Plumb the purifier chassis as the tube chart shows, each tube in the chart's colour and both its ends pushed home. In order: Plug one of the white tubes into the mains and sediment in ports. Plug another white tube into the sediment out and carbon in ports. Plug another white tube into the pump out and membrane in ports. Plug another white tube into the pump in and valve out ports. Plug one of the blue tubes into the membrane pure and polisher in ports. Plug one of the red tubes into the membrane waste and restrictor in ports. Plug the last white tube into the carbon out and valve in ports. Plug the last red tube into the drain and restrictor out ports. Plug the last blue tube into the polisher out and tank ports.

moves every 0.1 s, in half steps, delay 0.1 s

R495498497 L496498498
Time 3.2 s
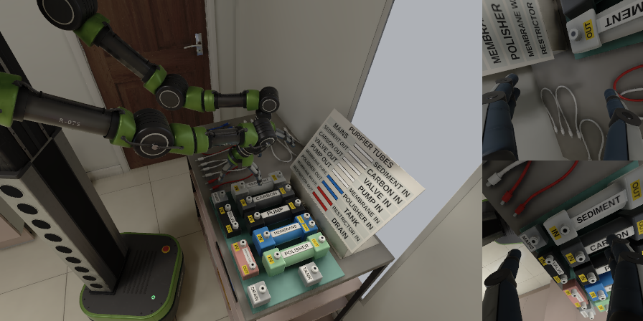C544 R503693419500600500600500496126t500425646i512574647m488574647e444612386 L539689460548588498412548504126t500575645i512426647m488426647e441627464

hold
hold
hold
R496496498
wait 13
R495498497501500498500t500501500i500499500m500499500 L498494499t500499500i500501500m500501500
R496498498502500496500t500509500i500491500m500491500 L498484499t500491500i500509500m500509500
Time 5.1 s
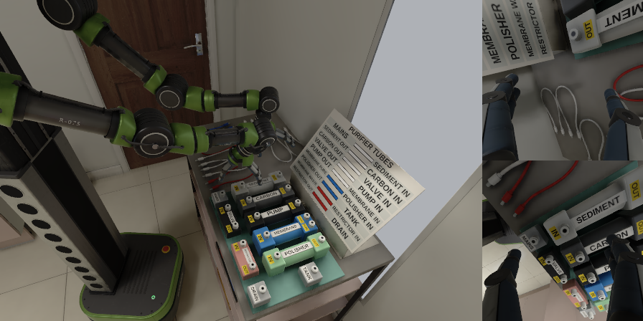C544 R503692419500600500600500496126t500425646i512574647m488574647e444612386 L539689460548588498412548504126t500575645i512426647m488426647e441627464

Rt500512500i500488500m500488500 L498474499t500488500i500512500m500512500
Rt500511499i500489499m500489499 L496476498t500489500i500511500m500511500
R496498498t500510499i500490499m500490499 Lt500489500i500511500m500511500
Rt500511500i500489500m500489500 Lt500489500i500511500m500511500
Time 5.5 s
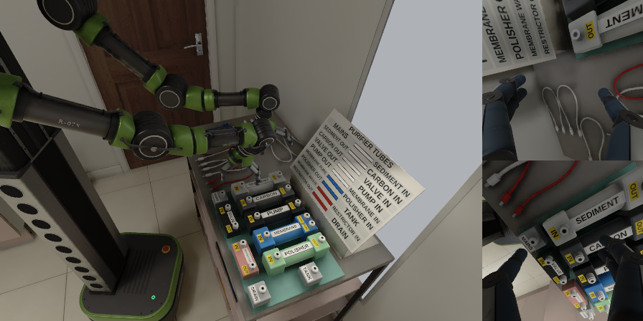C544 R503693420501600500600499496105t500438646i512560647m488560647e443613386 L539687460548588498412548504106t500562646i512439647m488439647e441627464

Rt500512500i500488500m500488500 Lt500489500i500511500m500511500
Rt500512500i500488499m500488499 Lt500489500i500511500m500511500
Rt500512495i500488494m500488494 Lt500489497i500511496m500511496
Rt500512489i500487488m500487488 Lt500489492i500511491m500511491
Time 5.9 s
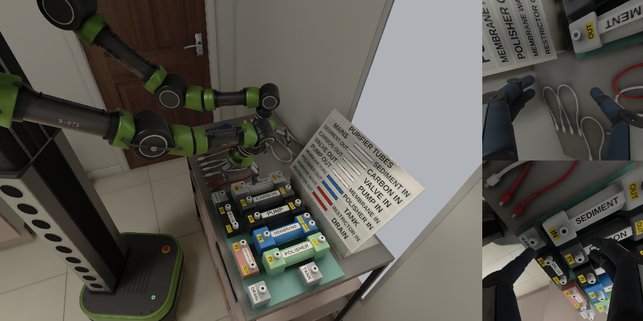C544 R503693420501600500600499496080t500451645i512548646m488548646e443613386 L539686460548588498412548504082t500550646i512451647m488451647e441627464

Rt500513485i500487486m500487486 Lt500488486i500513485m500513485
Rt500511489i500489490m500489490 L496496498t500489487i500511488m500511488
Rt500511494i500490495m500490495 L495496497t500489492i500511493m500511493
Rt500510498i500491499m500491499 Lt500489496i500510497m500510497
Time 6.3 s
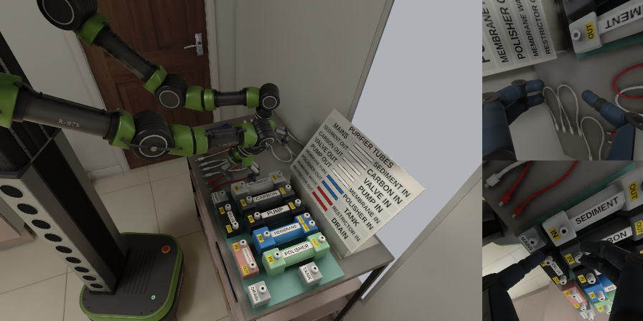C544 R503693420501600500600499496044t500469631i512529631m488529631e443613386 L539686460548588498412548504046t500533632i512469632m488469632e441627464

Rt500506500i500495500m500495500 Lt500491499i500506499m500506499
Rt500501500i500499500m500499500 Li500505500m500505500
Rt500506497i500495498m500495498 Lt500494497i500505498m500505498
Rt500501500i500499500m500499500 Lt500499500i500502500m500502500
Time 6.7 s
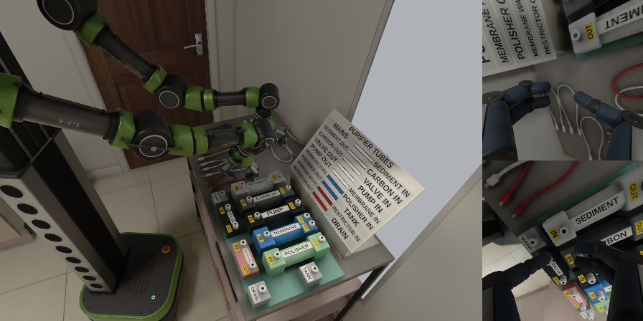C544 R503693420501600500600499496030t500476630i512523631m488523631e443613386 L539686460548588498412548504028t500523630i512477631m488477631e441627464

Rt500507497i500495498m500495498
Rt500499501i500500501m500500501 Lt500501501
Rt500499501 B499506506
B497516515
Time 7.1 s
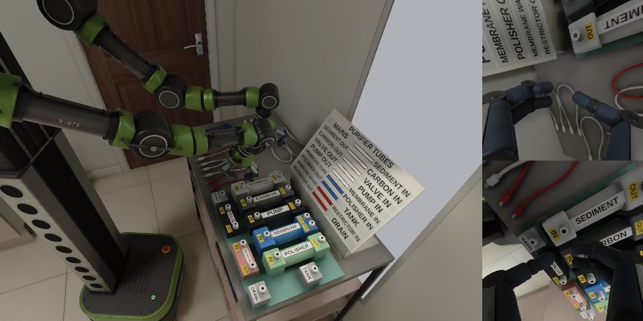C544 R503693420501600501600499496023t500480628i512520630m488520630e443613387 L539686460548588498412548504026t500522629i512479630m488479630e440627465

Ri500501500m500501500 B495527527
B494537536
B492546545
B490553552
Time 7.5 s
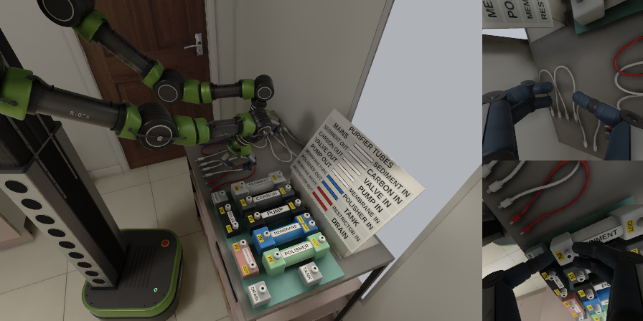C544 R500693444501600501600499505026t500478629i512521631m488521631e443613411 L532686487548588502412548496026t500522629i512479631m488479631e432627488

B488557557
B488559558
B488559558
B489556556
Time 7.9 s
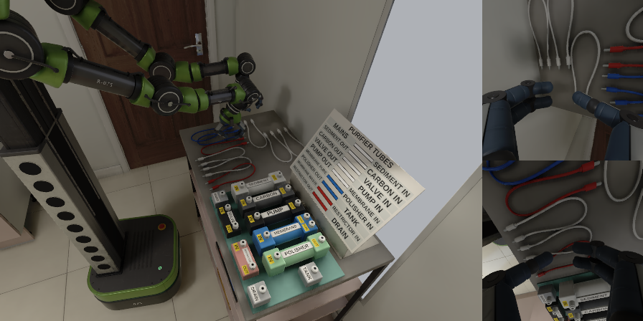C544 R488693493501600501598499521026t500478629i512521631m488521631e437613450 L513686541547588510414548482026t500522629i512479631m488479631e413627524

B490551551
B491544544
B493536536
B496525526
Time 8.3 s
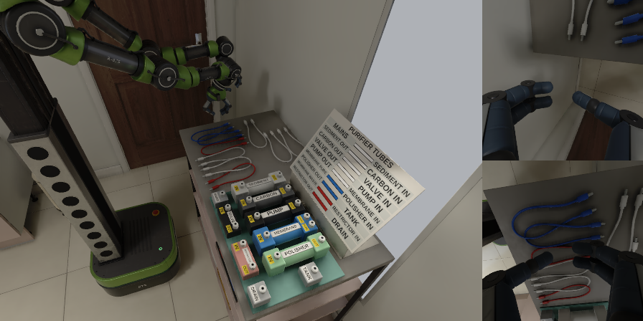C544 R471693533501600500594499535026t500478629i512521631m488521631e428613480 L488686583545588516418548469026t500522629i512479631m488479631e395627550

B498514514
hold
hold
hold
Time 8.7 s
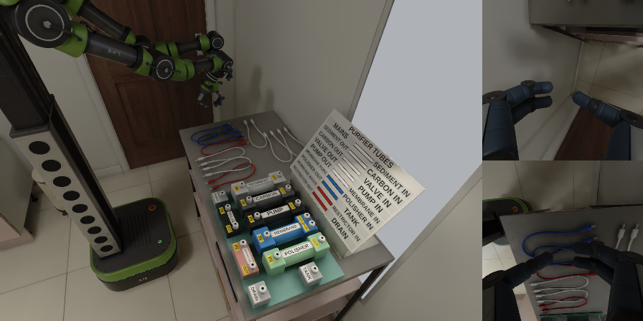C544 R466693541501600501592499538026t500478629i512521631m488521631e426613485 L482686593544588518419548467026t500522629i512479631m488479631e391627555

hold
hold
hold
hold
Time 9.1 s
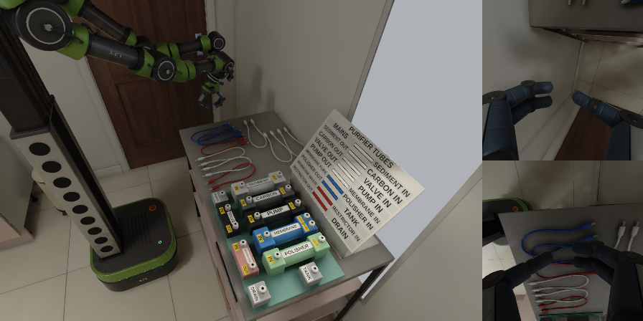C544 R467693541501600501592499538026t500478629i512521631m488521631e426613485 L482686592544588518419548467026t500522629i512479631m488479631e391627555

hold
hold
hold
R496502495 L498502497
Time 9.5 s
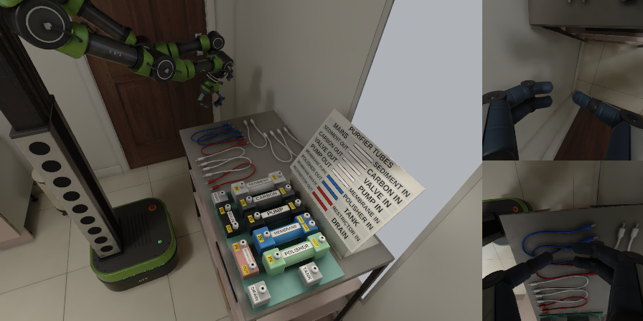C544 R466693541501600501592499538026t500478629i512521631m488521631e426613485 L482686593544588518419548467026t500522629i512479631m488479631e391627555

R495510497e504504505 L496510498e504508502
R496522498e505518503 L497524500e504520502
R498536497e505534503 L497536500e505536503
R498546497e505542503 L499548498e505546503
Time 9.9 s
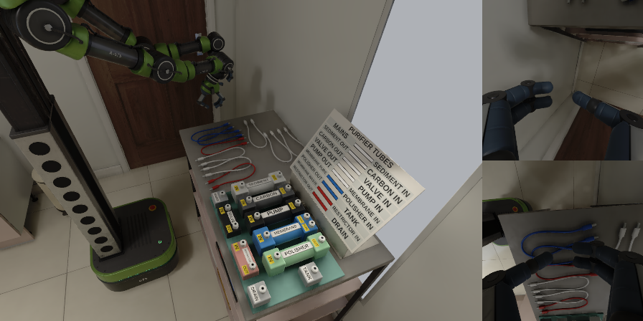C544 R466695541501600501592499538026t500478629i512521631m488521631e426616485 L482688592544588518419548467026t500522629i512479631m488479631e391630555

R499558496e508542507 L499558498e505550503
R498566497e509540508 L499566496e504552502
R496566495e509540508 L498566497e504552502
R496558495e507544505 L498560497e504552502
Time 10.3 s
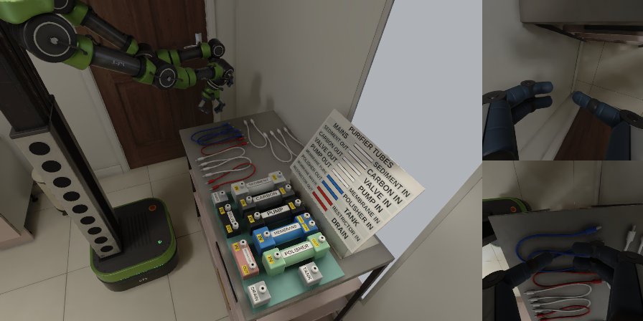C544 R466705541501600501592499538026t500478629i512521631m488521631e426623486 L482698593544588518419548467026t500522629i512479631m488479631e391639555

R496554495e505546503 L498554497e504550502
R498550497e505548503 L498550497e505550503
R498554497e505548503 L499552498e507550502
R498556497e505548503 L499556498e507552502
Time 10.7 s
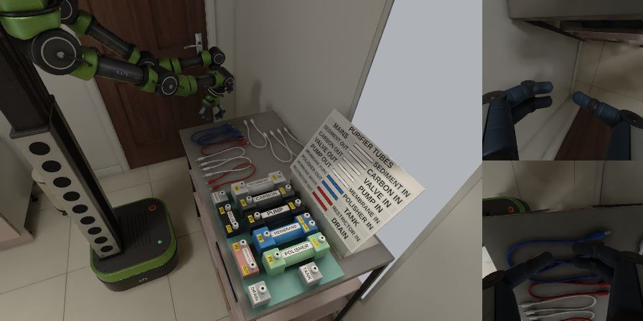C544 R466714541501600501592499538026t500478629i512521631m488521631e426632486 L482707592544588518419548467026t500522629i512479631m488479631e391647555

R498554497e505550503 L499556498e505552503
R498554497e505550503 L499556498e504552502
R498552497e504552502 L498554497e504554502
R496556495e504552502 L498554497e504554502
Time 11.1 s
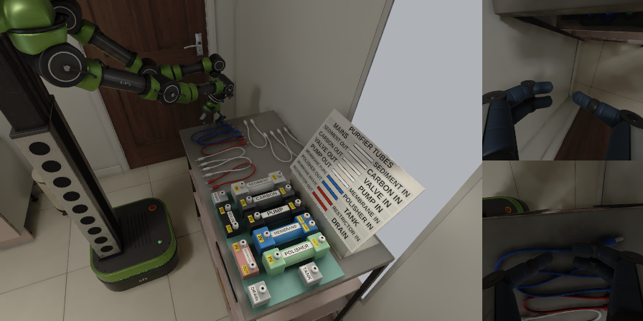C544 R466723541501600501592499538026t500478629i512521631m488521631e426641486 L482716593544588518419548467026t500522629i512479631m488479631e391656555

R496556495e505550503 L498556497e504554502
R496554495e504552502 L499554498e504552502
R496570495t500500501i500499500e504552502 L502556499e505552503
R498584494t500504501i500496499m500496501e501556502 L504558502e504554502
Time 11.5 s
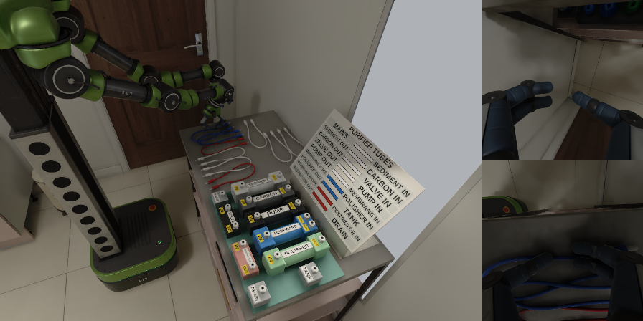C544 R466727541501600501592499538027t500478626i512521631m488522628e427649486 L481724592545588518419548467026t500522629i512479631m488479631e391665555

R498600494t500510498i500492496m500491500e501558502 L505562503e503556500
R505498503500500500500t500517495i500487494m500487499e500490500 L505498503e500492500
R505500503500500500500t500519493i500488494m500485498e500490500 Le500494500
Ri500493497e502490503
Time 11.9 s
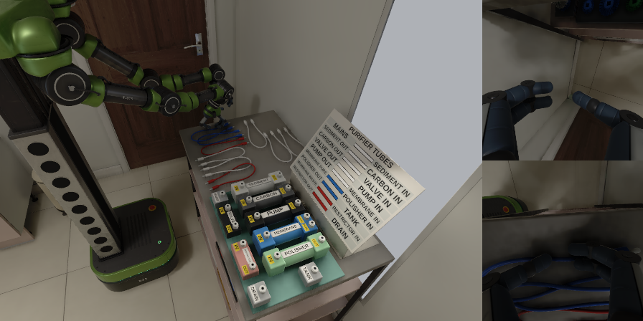C544 R467727541501600501592499538017t500481624i512511626m488519627e427649486 L481727592545588518419548467026t500522629i512479631m488479631e391666555

Rt500510497i500495499m500489498e501498502
Rt500506501i500494500m500492500e499506498
Rt500505501i500494499m500493500e500502500
Rt500505500i500493499m500493500e503498500
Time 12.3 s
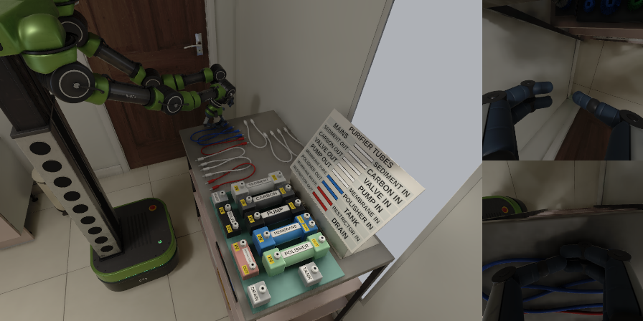C544 R468728543501600500592499538000t500497619i512505624m488506624e427649487 L482728593544588518419548467026t500522629i512479631m488479631e391666555

R498498497t500490509i500508505m500507506 L499498498
R500498497t500481508i500517505m500519506
Rt500481507m500523506
Rm500523506
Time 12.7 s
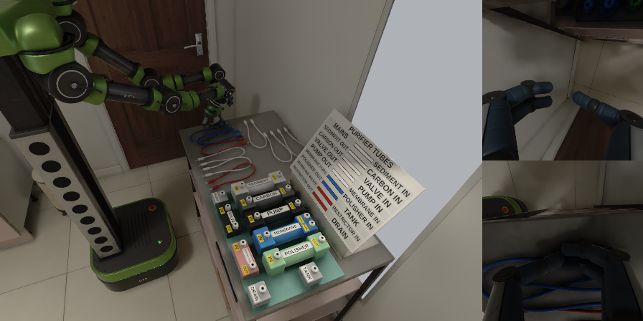C544 R467727542501600501592499538009t500486628i512514630m488510627e427649487 L482727592544588518419548467026t500522629i512479631m488479631e391665555

Rt500494501m500520505
Rt500496501m500517505
Ri500501500
Rt500499500
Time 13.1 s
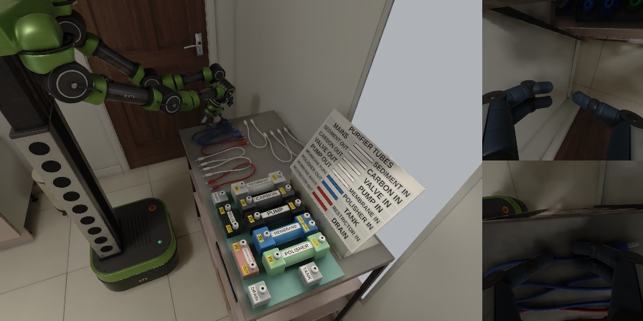C544 R467726542501600501592499538028t500477630i512520630m488524629e427649486 L481727592544588518419548467026t500522629i512479631m488479631e391665555

Rm500510505
Rm500509506
Rt500501500
R500504497502500499500m500508507
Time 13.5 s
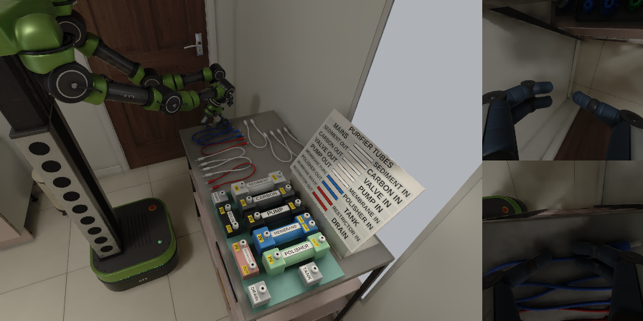C544 R467726542501600501592499538029t500477629i512521630m488524629e427649486 L482727592544588518419548467026t500522629i512479631m488479631e391665555

R513500513509502493500
R529496530519504482500m500508507
R543486548528506475500
R551478554533508471500m500507505
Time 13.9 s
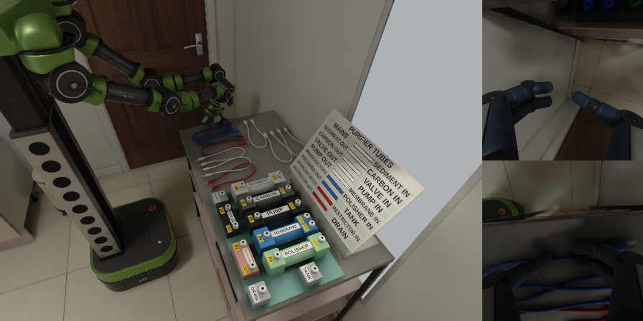C544 R470726545507600506593491537028t500477629i512521630m488524632e426651485 L482727592544588518419548467026t500522629i512479631m488479631e391665555

R553466557533508471500
R552458556530508474500m500499500
R537464540521504481500m500493496
R520476522m500492495
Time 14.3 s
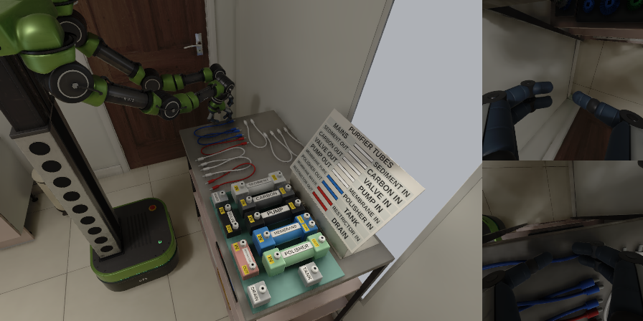C544 R479721555522595521591472530030t500478629i512521630m488528635e425653484 L482727593544588518419548467026t500522629i512479631m488479631e391666555

R506488508506500495500
hold
R499498498
hold
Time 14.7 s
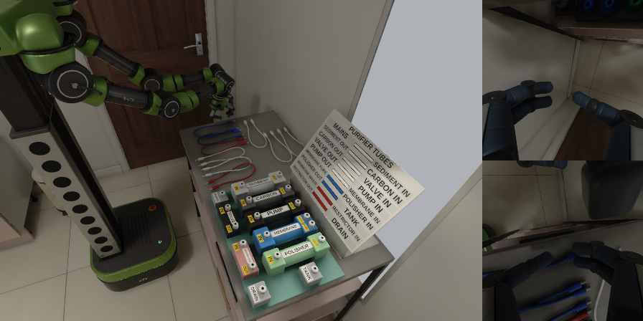C544 R481719557525594525590468529027t500478629i512521630m488522631e425654484 L482727593544588518419548467026t500522629i512479631m488479631e391666555

hold
hold
hold
R496496495
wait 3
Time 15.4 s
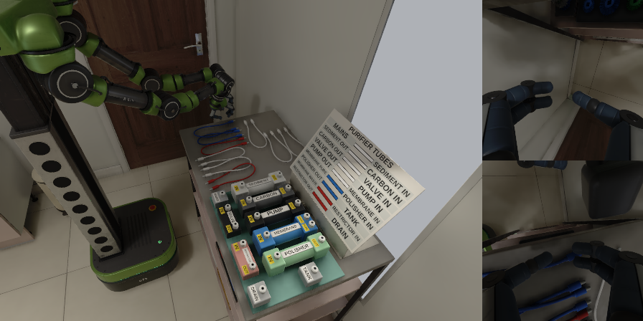C544 R481719557525594525590468529027t500478629i512521630m488522631e424654484 L482727593544588518419548467026t500522629i512479631m488479631e391666555

hold
R499480498 L498486497
R500462497 L498474497
R508438497508494497500 L498452497
R518426493515484493500 L500440500502502499500
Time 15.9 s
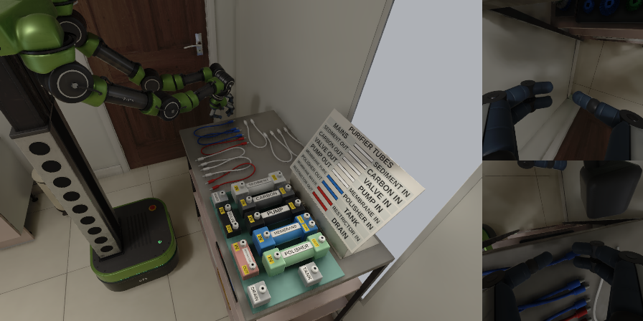C544 R481716557525593525590468529027t500478629i512521630m488522631e424654483 L482725592544588518419548467026t500522629i512479631m488479631e391666555

R537436489526466487500 L508450519506514495500
R551456487533448481500 L516472539511528491500
R556470486528432475500 L515486542514546489500
R552472492520422471500 L512486531516556488500
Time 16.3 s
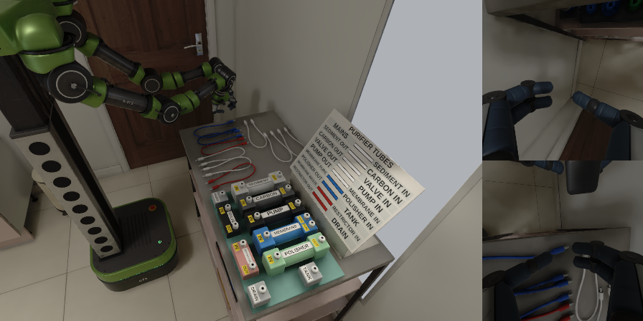C544 R487707556525587542581457540027t500478629i512521630m488522631e426657478 L483718596548586517418551475026t500522629i512479631m488479631e391665557

R542472492508418468500 L504478515518564488500
R533470497502414468500 L497470500518566488500
R527470496497414467500 L493464488518568488500
R523470497494412467500 L489460480518566488500
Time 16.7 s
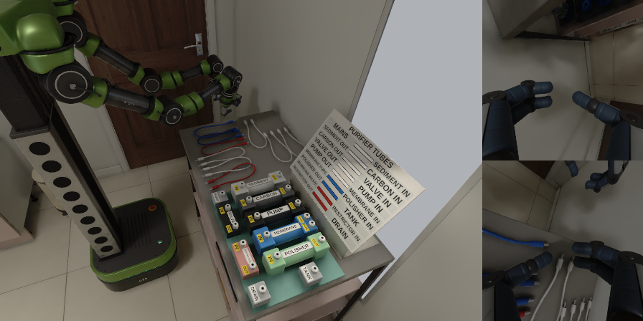C544 R494703556517581557549443566027t500478629i512521630m488522631e429655478 L484715598558581506418557508026t500522629i512479631m488479631e388668557

R520470497491412466500 L487458474517566489500
R519468498488412466500 L486454470517566489500
R515470496487414467500 L485452468518566491500
R513468497487414467500 L484450467520566489500
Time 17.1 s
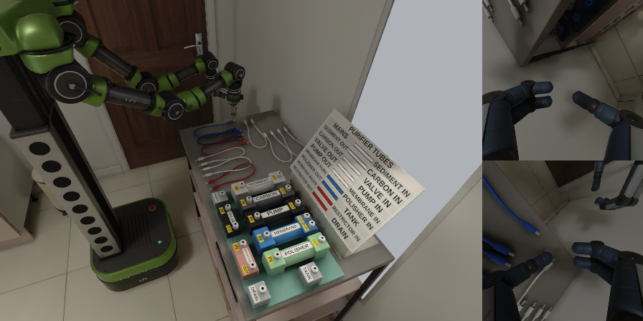C544 R497698556504581558503442581027t500478629i512521630m488522631e431650480 L483709594562578492431560541026t500522629i512479631m488479631e383672555

R513468497485414468500 L481448464520564489500
R513468497485412468500 L479446461518564491500
R515468496482412468500 L478446459518564491500
R513468494482414468500 L479446458520564489500
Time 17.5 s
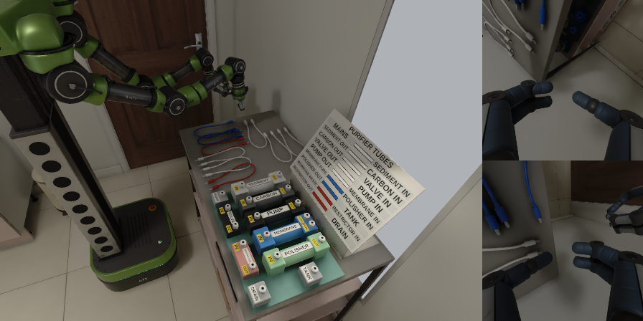C544 R499694556492586550456452576027t500478629i512521630m488522631e432647483 L480701589561576478453557567026t500522629i512479631m488479631e379674553

R512466496479414468500 L479446458520564489500
R510466497479414468500 L478446456520564489500
R512468498478414469500 L478444456521562491500
R513468500476414470500 L478446456521560491500
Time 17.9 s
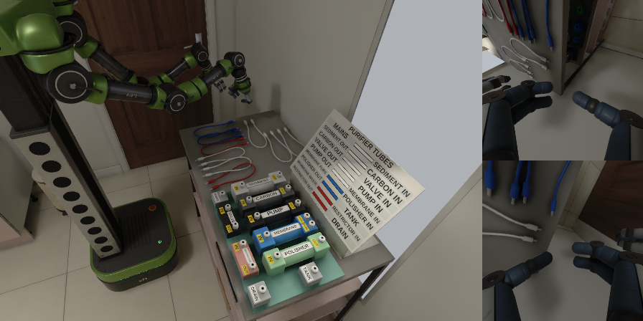C544 R501689556487592536419469550027t500478629i512521630m488522631e432645485 L477693582555576466483551584026t500522629i512479631m488479631e377676552

R513468500476416470500 L479448458521558491500
R513468500475418472500 L480452459518554491500
R511470501475424472500 L483458462517548492500
R510474503476430473500 L484462467514542492500
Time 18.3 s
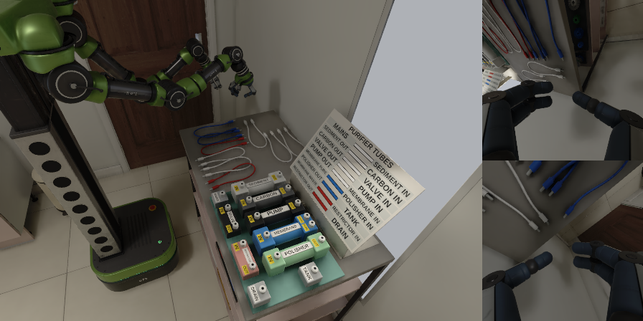C544 R504684556489598518401487511027t500478629i512521630m488522631e432643487 L474685576547578458512541590026t500522629i512479631m488479631e377676551

R507478502480440478500 L486468473512536493500
R506482501482450481500 L488474479511530494500
R504486499486462486500 L491480482509522495500
R504488499490474490500 L493484485506516498500
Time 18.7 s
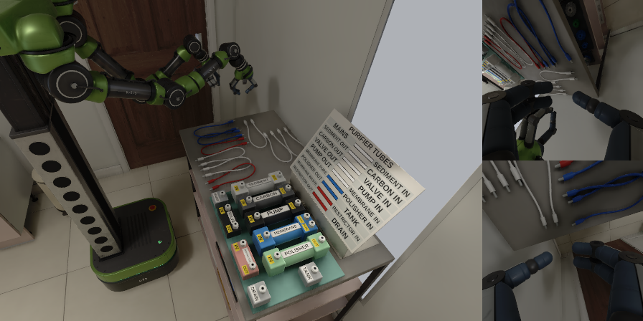C544 R505681556498600504402499479027t500478629i512521630m488522631e430643488 L472680572542579455531534589026t500522629i512479631m488479631e377677551

R503492498495484494500 L495490491503510498500
L498494494
hold
hold
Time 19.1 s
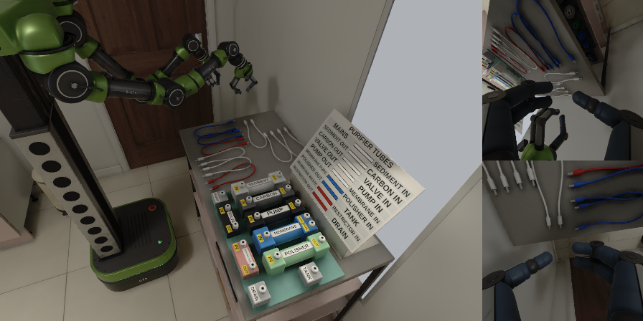C544 R506680556501600501404501471027t500478629i512521630m488522631e430643488 L471679570540579454537532587026t500522629i512479631m488479631e377677551

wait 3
L499498498
hold
hold
R498502497 L499502498
R498514497e502510503 L499514498e504514502
R498532497e502528503 L499534498e503532500
R498552497e502544503 L499552498e500548500
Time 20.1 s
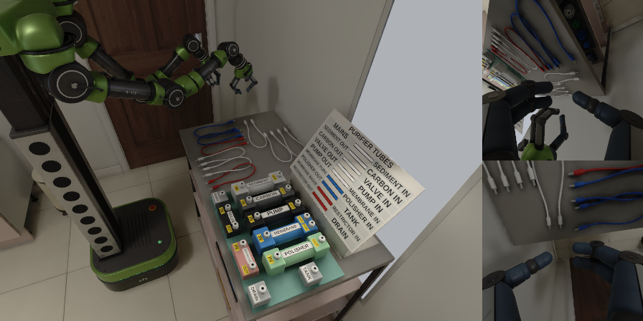C544 R506681556501600501404501470027t500478629i512521630m488522631e430645488 L471680571540579454537532587026t500522629i512479631m488479631e377678551

R499564498e501550502 L499564498e499556498
R499562498e503552500 L500560497e500556500
R499558498e504552502 L499558496e503556500
R498556497e504552502 L499556496e503556500
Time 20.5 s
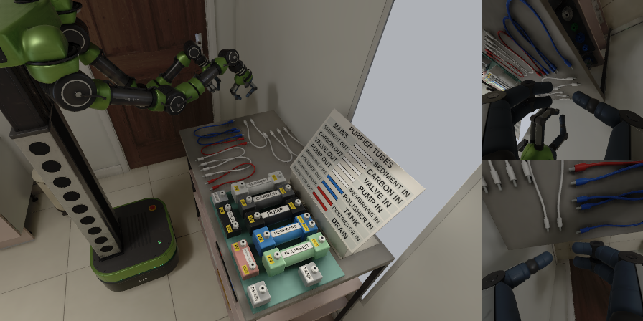C544 R506691556501600500404501470027t500478629i512521630m488522631e430654488 L471690571540579454537532587026t500522629i512479631m488479631e376687551

R498554497e504552502 L498554497e503556500
R498546497e504550502 L499548498e507552502
R499532498e505540503 L499532498e509542505
hold
